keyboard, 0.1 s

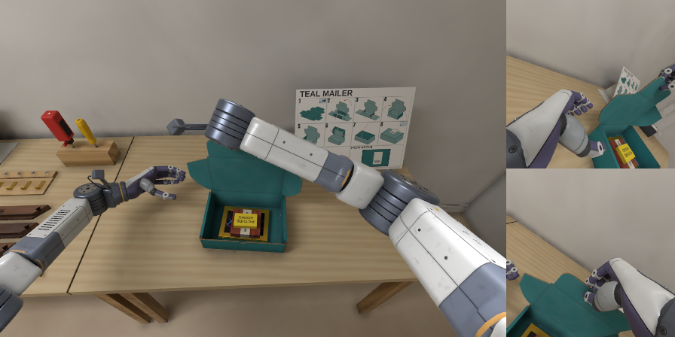R -57 434 480, 0 98 21, -2 -21 98, 0, tips 16 39 124, 23 52 125, 4 51 125, -13 50 122, -27 52 109. L -231 588 463, 96 26 -12, -13 0 -99, 70, tips 15 -4 124, 21 -89 125, 4 -89 125, -13 -89 122, -27 -88 110. Base. Head 0 48. Camera 717, 0 74 67, 100 0 0

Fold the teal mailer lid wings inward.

R> f2 s4 e1 L> d15 w1 e1 x1
